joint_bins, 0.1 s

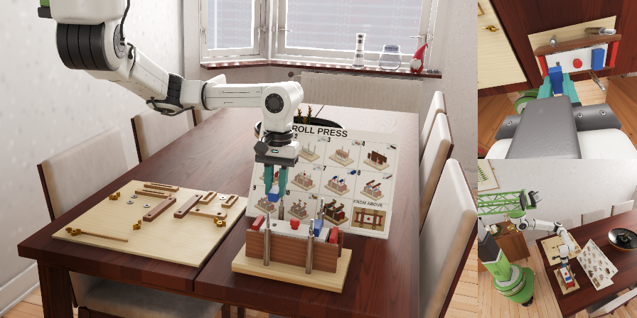R joints -25 63 91 107 -64 -97 -96, 670 -224 199, 0 0 -100, 28 -96 0, 23. Torso joints 519. Base. Camera -344 -820 694, 77 54 -33, 58 -82 2

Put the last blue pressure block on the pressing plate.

127 124 132 125 133 132 130 0 128 128 128 128
